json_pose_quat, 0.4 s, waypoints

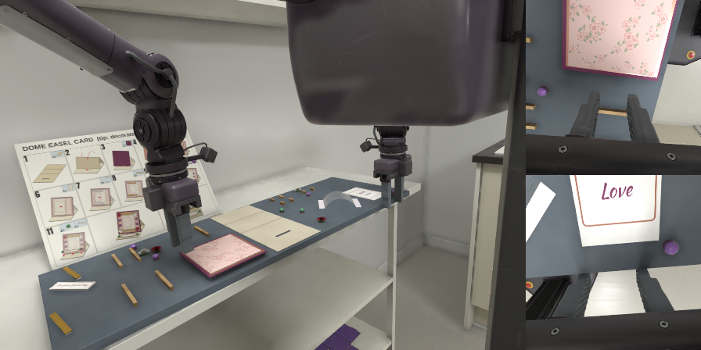R 275 -398 918, -1 0 -100, -4 -100 0, 50. L 378 170 979, 0 -3 -100, -100 0 0, 30. Base. Camera -128 386 1221, 75 -62 -24, -65 -75 -8
{"right": {"position": [0.275, -0.398, 0.918], "rotation": [0.001, -1.000, 0.020, 0.007], "gripper": 0.050}, "left": {"position": [0.378, 0.170, 0.979], "rotation": [0.009, 0.709, -0.705, 0.009], "gripper": 0.030}, "base": [0.000, 0.000, 0.000]}

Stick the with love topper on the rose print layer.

{"right": {"position": [0.303, -0.407, 0.919], "rotation": [0.000, -1.000, 0.006, 0.001], "gripper": 0.051}, "left": {"position": [0.378, 0.161, 0.979], "rotation": [0.006, 0.709, -0.705, 0.006], "gripper": 0.000}}
